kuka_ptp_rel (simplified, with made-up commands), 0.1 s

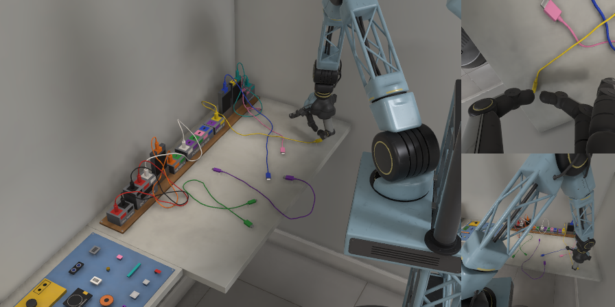R joints 54 45 -8 114 22 16 -38, 363 -538 866, 6 -9 -99, 74 -67 10, 8, tips 0 -18 157, 30 119 162, 0 13 158, -30 123 158. Torso joints 591. Base. Camera 116 1435 2290, 22 -76 -61, -96 -27 -2

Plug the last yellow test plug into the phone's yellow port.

GRIP(12.5)
SET_thumb({thumb_x 0.0, thumb_y -1.5, thumb_z 1.2})
SET_middle({middle_x 0.0, middle_y 3.7, middle_z 1.6})
SET_ring({ring_x 0.0, ring_y 1.1, ring_z -1.8})
